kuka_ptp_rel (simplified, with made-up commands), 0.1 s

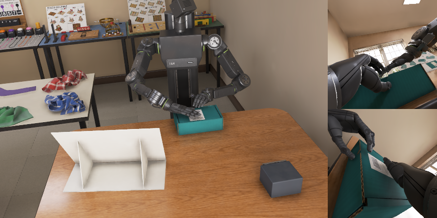R joints 65 17 -59 58 102 -48 -52, 656 15 790, 15 39 -91, 33 85 41, 21, tips 47 87 62, 22 113 89, 4 128 86, -14 122 82, -34 103 71. L joints 26 35 -53 110 -62 -37 114, 570 61 820, 81 -45 -38, -46 -10 -88, 32, tips 13 -17 104, 18 -61 105, 3 -61 105, -11 -62 102, -23 -63 92. Torso joints 557. Base. Camera 2151 17 1666, -88 -7 -47, -4 100 -8

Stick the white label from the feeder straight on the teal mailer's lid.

R: PTP_REL {A1 -0.01, A2 0.05, A3 -0.02, A4 0.12, A5 -0.04, A6 0.04, A7 0.08}
R: GRIP(24.2)
R: SET_index({index_x 0.2, index_y 1.8, index_z -1.5})
L: PTP_REL {A1 -0.66, A2 1.71, A3 -0.36, A4 3.76, A5 2.60, A6 -1.72, A7 -2.60}
L: GRIP(31.1)
